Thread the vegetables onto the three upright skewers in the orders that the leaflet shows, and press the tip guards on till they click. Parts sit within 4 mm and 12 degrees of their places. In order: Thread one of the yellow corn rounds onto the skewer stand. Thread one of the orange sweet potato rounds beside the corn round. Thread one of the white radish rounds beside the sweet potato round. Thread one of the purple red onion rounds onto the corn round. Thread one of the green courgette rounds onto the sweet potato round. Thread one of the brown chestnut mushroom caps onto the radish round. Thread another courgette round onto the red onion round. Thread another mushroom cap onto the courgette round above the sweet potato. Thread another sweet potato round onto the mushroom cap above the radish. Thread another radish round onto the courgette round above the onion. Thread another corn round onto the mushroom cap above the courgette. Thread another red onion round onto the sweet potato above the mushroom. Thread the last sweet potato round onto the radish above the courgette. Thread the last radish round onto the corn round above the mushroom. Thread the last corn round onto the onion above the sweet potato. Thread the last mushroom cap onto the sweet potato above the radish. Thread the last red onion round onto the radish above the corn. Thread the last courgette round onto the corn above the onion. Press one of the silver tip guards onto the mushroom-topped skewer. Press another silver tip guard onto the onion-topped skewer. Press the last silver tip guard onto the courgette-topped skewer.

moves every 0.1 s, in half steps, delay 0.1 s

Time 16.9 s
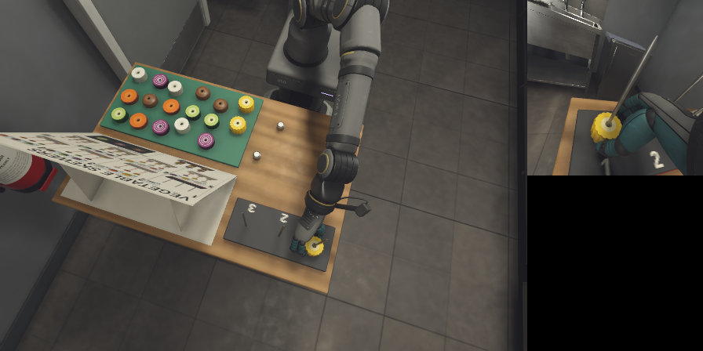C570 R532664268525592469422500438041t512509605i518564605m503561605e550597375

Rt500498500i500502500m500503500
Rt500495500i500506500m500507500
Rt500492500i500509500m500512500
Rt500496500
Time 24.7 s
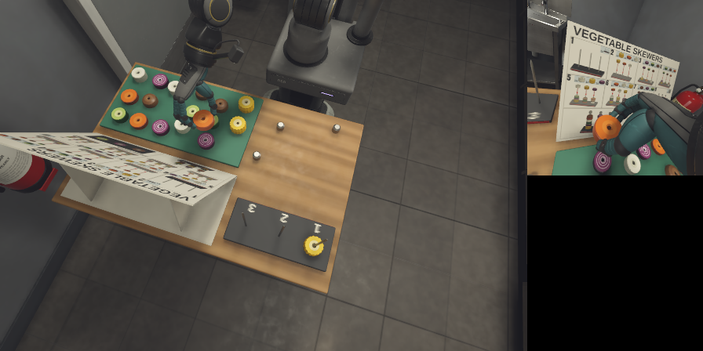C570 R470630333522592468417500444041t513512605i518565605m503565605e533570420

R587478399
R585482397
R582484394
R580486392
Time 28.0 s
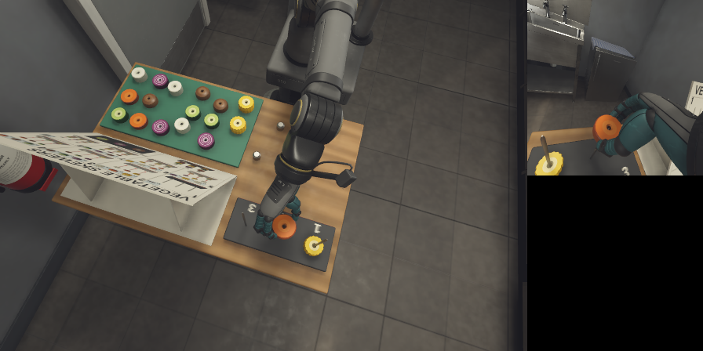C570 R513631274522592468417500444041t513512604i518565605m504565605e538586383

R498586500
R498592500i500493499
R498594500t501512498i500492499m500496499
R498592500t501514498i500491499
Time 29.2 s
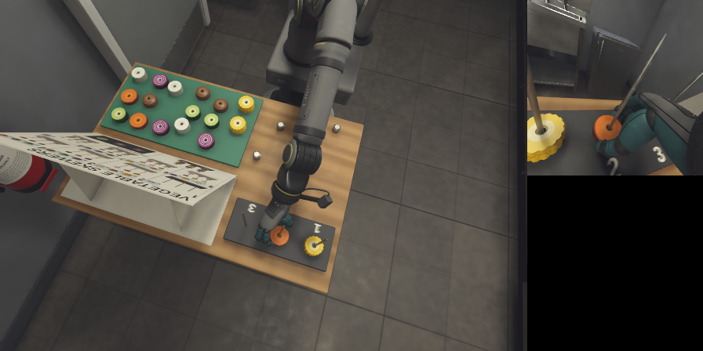C570 R513664274522592468417500444043t513510605i518566605m503565605e540593377

Rt500498500i500502500m500503500
Rt500495500i500506500m500508500
Rt500492500i500508500m500512501
Rt500495500m500513501
R498496500t500498500m500511500
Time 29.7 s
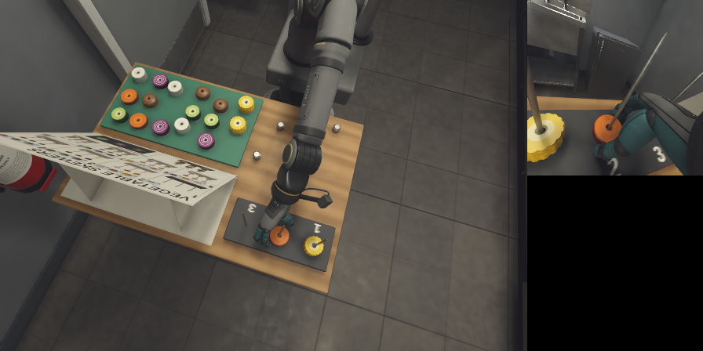C570 R513664274522592468417500444057t513503605i518573605m503572605e540593377

R496480502
R497458510
R506440538m500497500
R511432569t500502500i500497500
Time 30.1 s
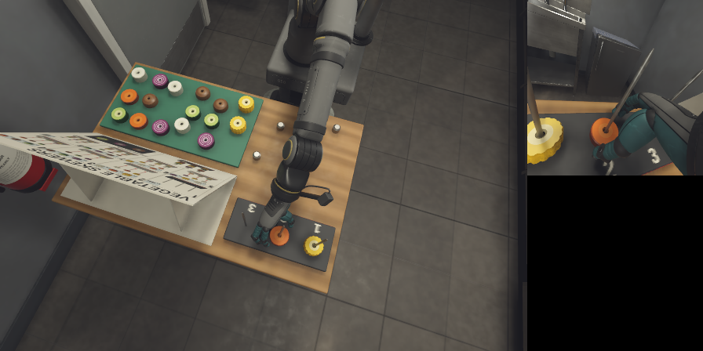C570 R513660275522592468417500444063t513503605i518575605m503581605e540591378

R499434593t500504500m500494501
R478440603t500504500i500497500m500495501
R447450600m500495500
R424456592t500502500i500497500m500499500
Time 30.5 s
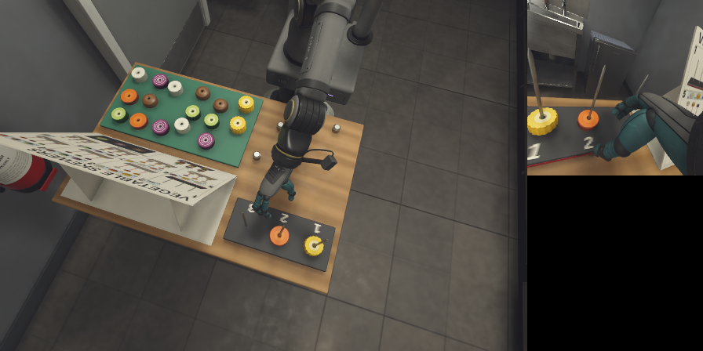C570 R512649291522592467417500444055t513506605i518572605m503575606e541580392

R407460581t500507500i500494500m500498500
R401462574t500502500i500499500m500499500
R396464572t500499500i500502500m500498500
R396468570
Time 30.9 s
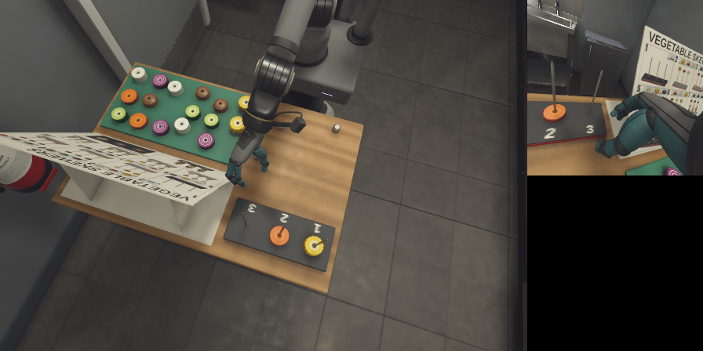C570 R496642306522592467417500444048t513510605i518569605m504572605e535573405

R397472574502502500500
R399476578
R404482586
R410488591
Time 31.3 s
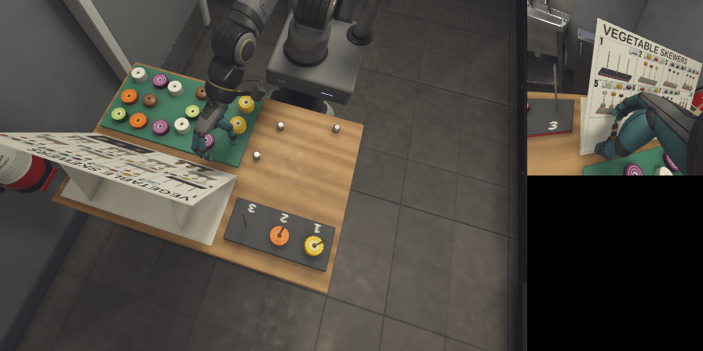C570 R478637320522592468417500444051t513507605i518571605m504572605e532572412

R417496596
R421502602
R428508607
R436514611
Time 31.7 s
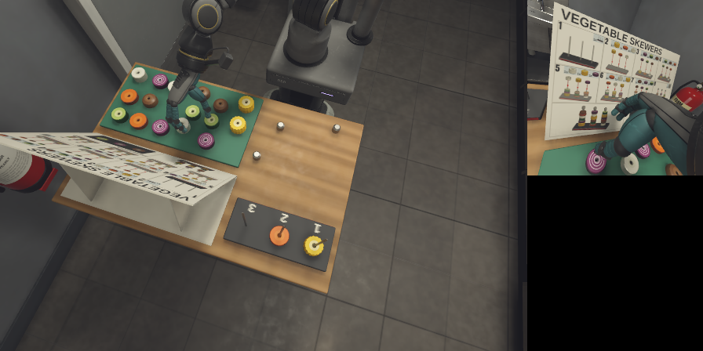C570 R463636337522592468417500444051t513507605i518571605m504572605e530571417

R442522612
R446528612
R446534612500502500500
R444540610
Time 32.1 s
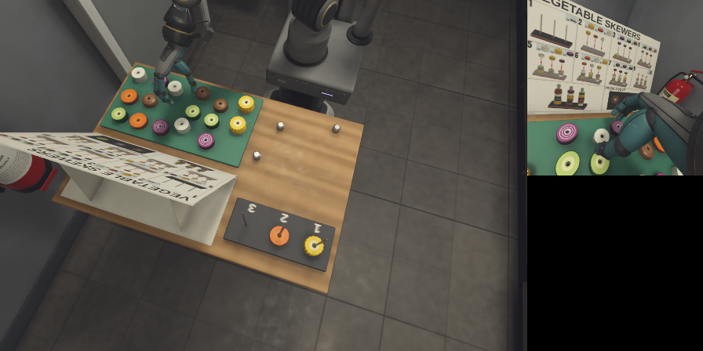C570 R453640358522592467417500444051t513507605i518571605m504572605e529570421

R442546604
R441552598
R446554584
R454550567
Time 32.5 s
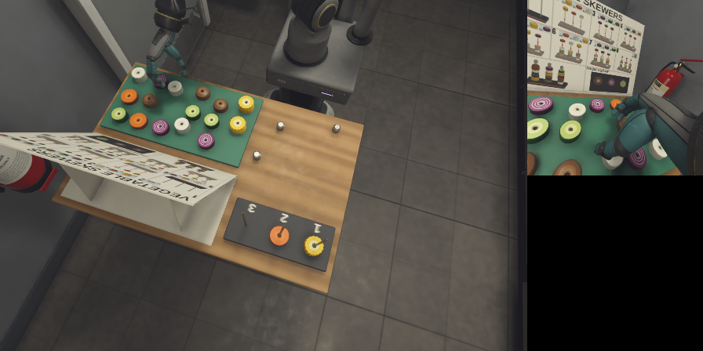C570 R444647374522592467416500445051t513507605i518571605m504572605e523572420

R466540545
R477526528
R487514513
hold
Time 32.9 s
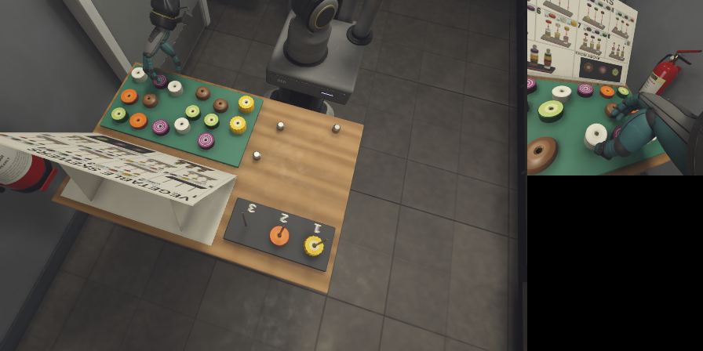C570 R437655385522592467417500445051t513507605i518571605m504572605e515575418

hold
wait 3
R502500498
hold
hold
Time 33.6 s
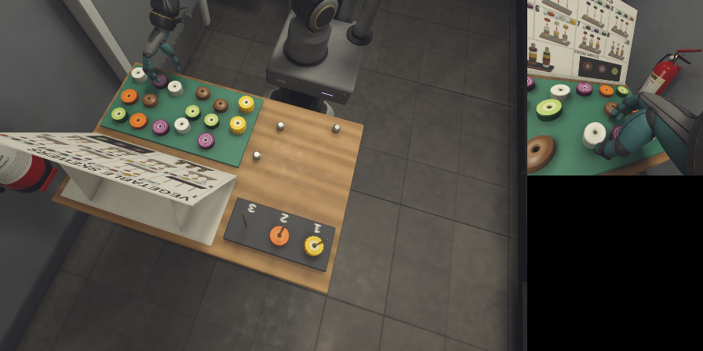C570 R437656385522592467416500445051t513507605i518571605m504572605e515575418

hold
R505510489
R510524483
R514536479
R512542483t500502500i500497500m500497500
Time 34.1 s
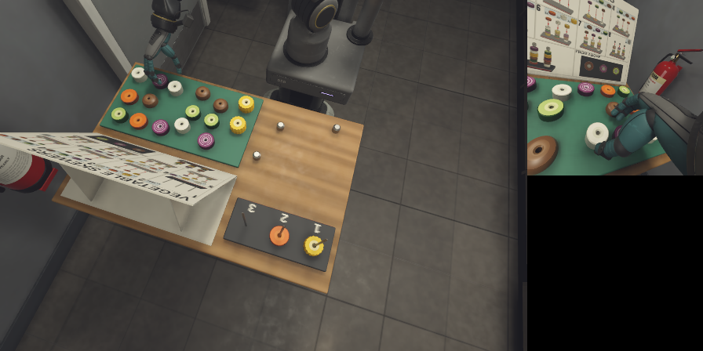C570 R437657384522592467416500445051t513507605i518571605m504572605e515575417

R507540489t500504500i500495500m500495500
R504534496m500495500
R500520498t500504500i500495500m500495500
Rt500504500i500495500m500495500
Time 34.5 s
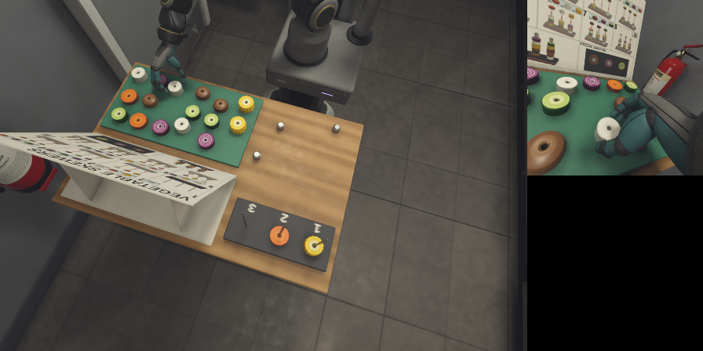C570 R439664381522592467417500445045t513510605i518567605m504567606e512576416

Rt500504500i500495500m500494500
Rt500504500i500495500m500495500
Rt500499500i500499500m500497500
Rt500505499i500497499m500499499
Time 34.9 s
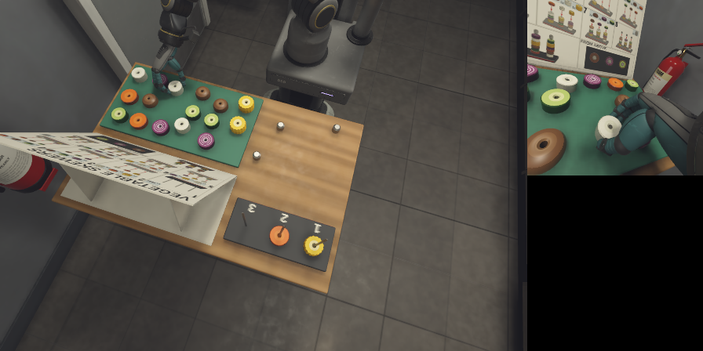C570 R439665381522592467416500445036t513513605i518562606m504562606e512577416

Rt501511498i499494499m500498499
Rt501516497i499492498m500497498
Rt501514498m500496499
R500496500t501514498i500490498m500494499
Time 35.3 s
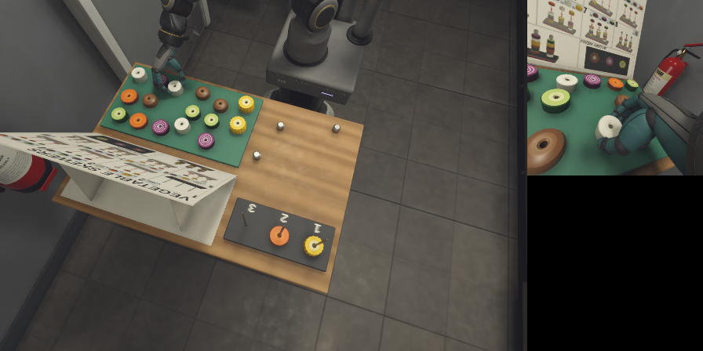C570 R439665381522592467416500445034t513515604i517561605m503562605e512577416

R500478500
R502452498
R509420485500502500500
R519398472500504500500
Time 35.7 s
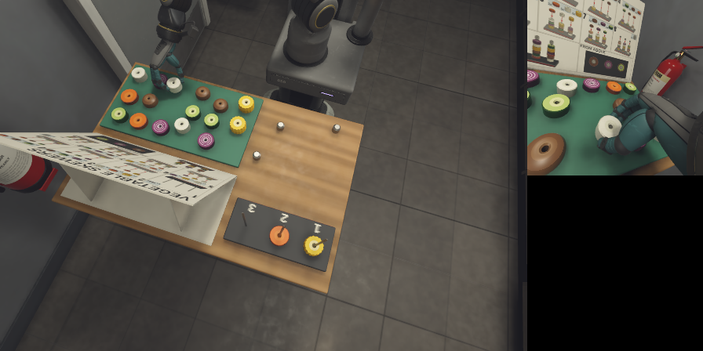C570 R439660381522592467416500445033t513515604i518561605m503561605e514576416

R537396450500504500500
R552406431500506500500
R564424413
R569438405500506500500
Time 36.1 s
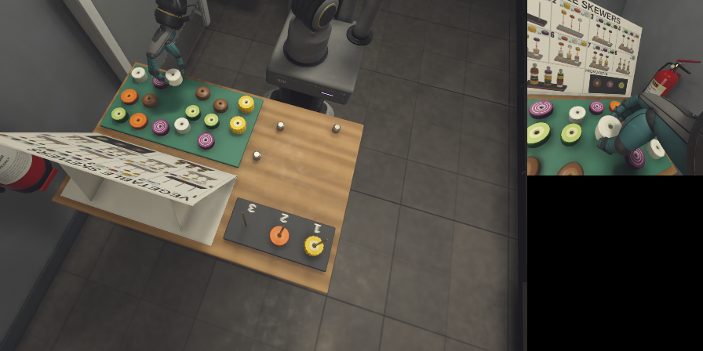C570 R446643372520592467415500448033t513515605i518561605m503561605e526571421

R575452400500506498500
R577462398500506498500
R578470396500506498500
R578472394500506500500
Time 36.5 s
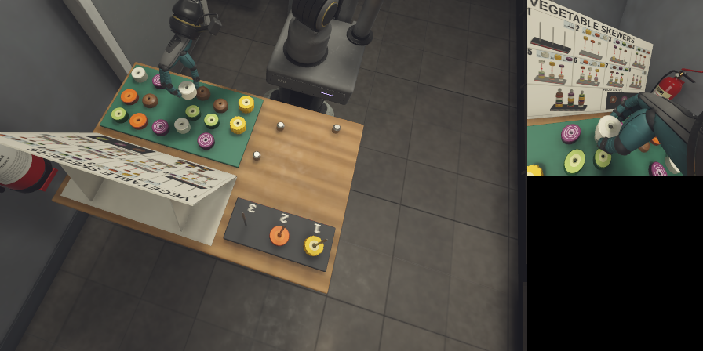C570 R459634354519592466413500451033t513515605i518561605m503561605e534570425

R578474394498506500500
R578474394498506500500
R578476394
R576476392500506500500
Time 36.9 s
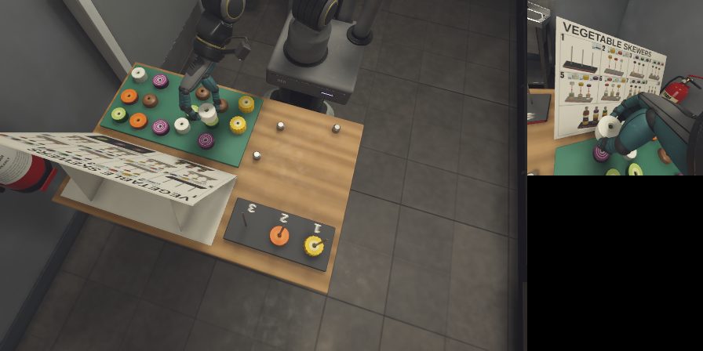C570 R472630337518592466411500453033t513515605i518561605m503561605e537569424

R574476390500506498500
R570478389498508498500
R565480385498506500500
R557482382498506500500
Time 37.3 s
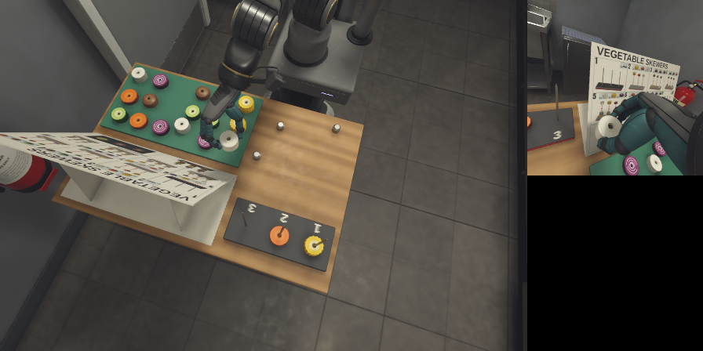C570 R487625315517592465410500457033t513515605i518561605m503561605e534570417

R546484377500506500500
R536488376500506500500
R517494386498506500500
R501500401
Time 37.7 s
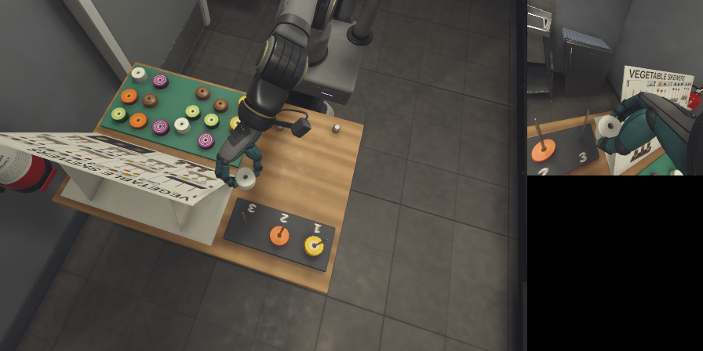C570 R495623293516592465408501460033t513515605i518561605m503561605e530576401

R487502429
R483504453
hold
R493500493
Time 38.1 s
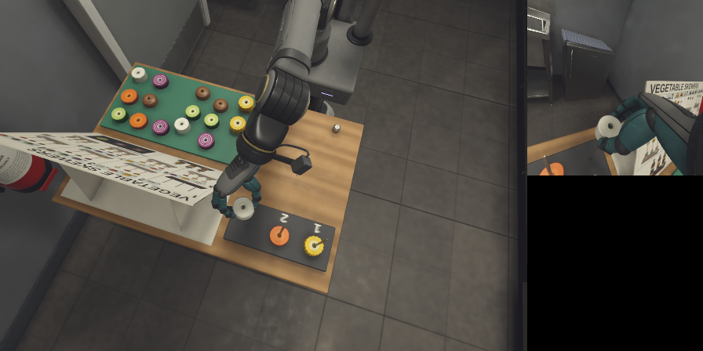C570 R494623281515592464408500462033t513515605i518561605m503561605e527584387

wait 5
R498500502
hold
hold
R498498502t500514497
hold
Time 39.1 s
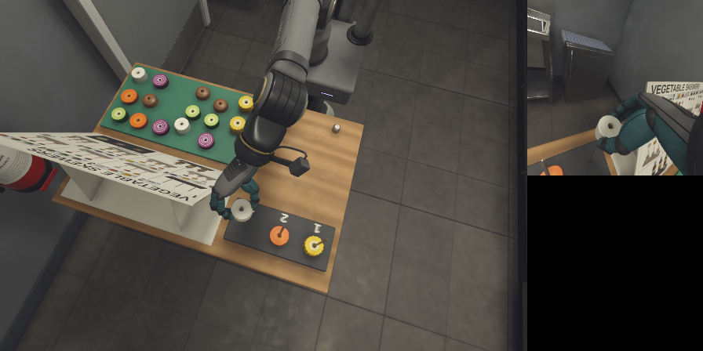C570 R493623280515592464408500461033t513515605i518561605m503561605e526585386

hold
R500508500
R500518498
R500524498
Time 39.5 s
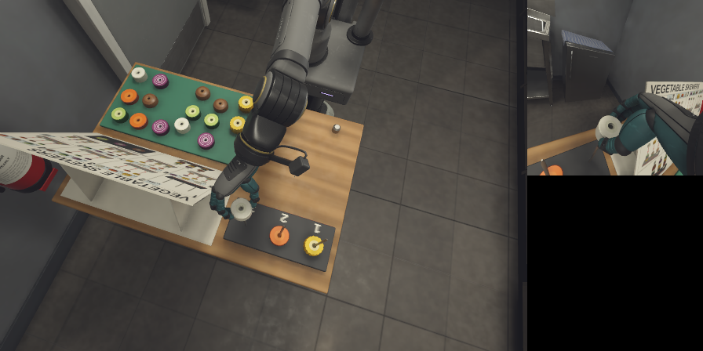C570 R493623280515592464408500461033t512515604i518560605m503561605e526585387

R500526500502502500500
R500530500
R500536500
R500552500
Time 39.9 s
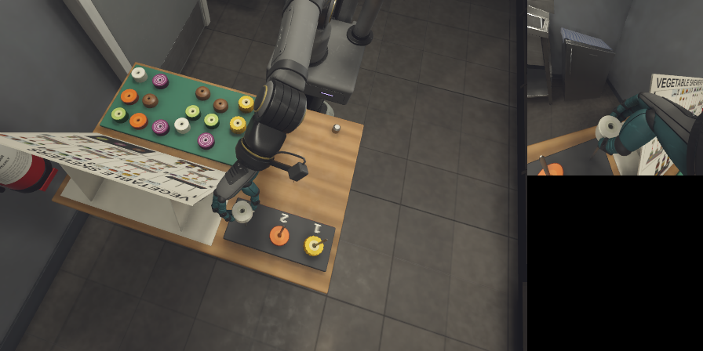C570 R493628280515592464407500462033t512515604i518560605m503561605e527585386

R498568502
R498584502
R498592500
R500594500
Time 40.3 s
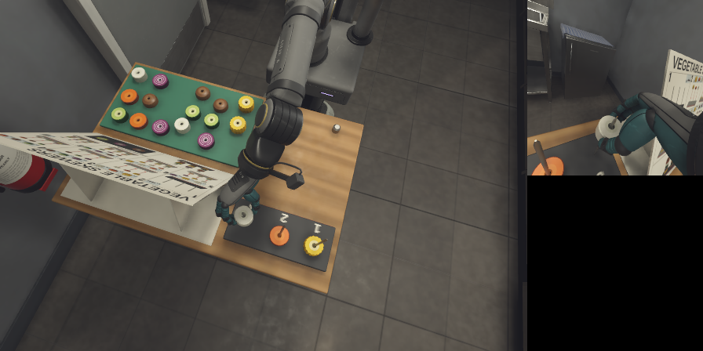C570 R493640280515592464407500462033t512515604i518560605m503561605e527586385

R500592500
R498580502
R498566500
R500548500t502514497i499492498
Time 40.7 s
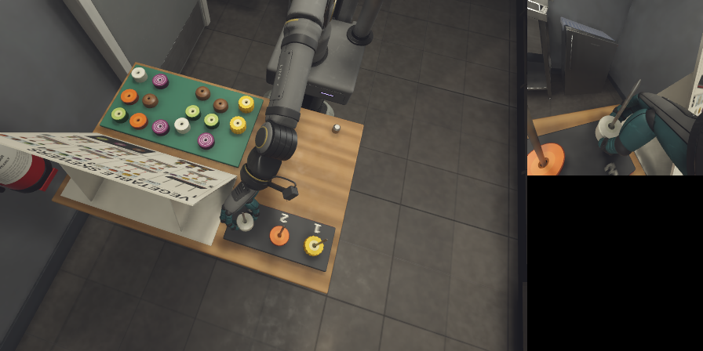C570 R493654280515592464407500462033t512515604i518560605m503561605e528589382

R500534500t502511499i499494499m500496499
R500518502t500504500i500498500m500499500
R498510502t499500500i501500500m500501500
R498502500t499499500i501501500m500501500
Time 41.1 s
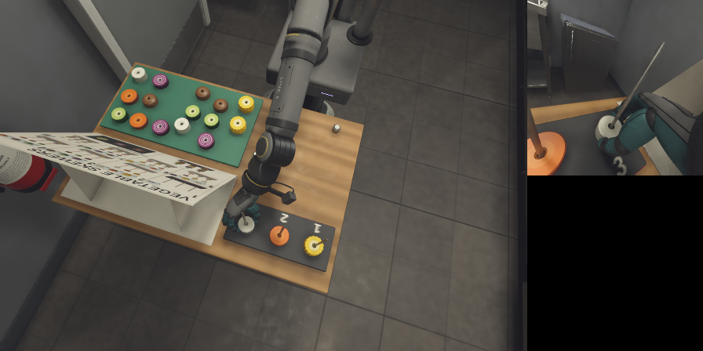C570 R493664280515592464407500462034t512514605i517561605m503561606e528591379

Rt500498500i500502500m500502500
Rt500498500i500502500m500503500
Rt500495500i500506500m500507500
Rt500493500i500508500m500509500
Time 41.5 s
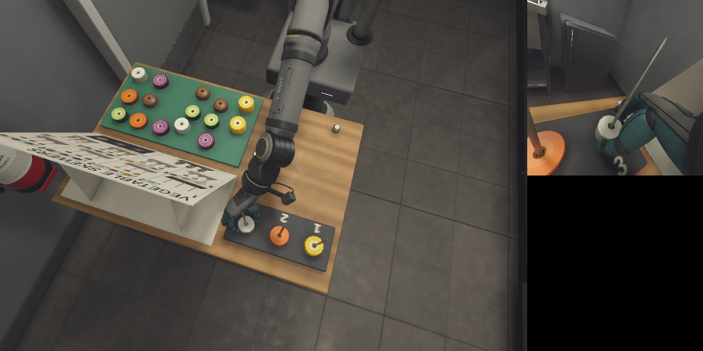C570 R493664280515592464407500462040t512511605i518564605m503564606e528591379

Rt501496500
Rm500503500
R500494502
R502476504
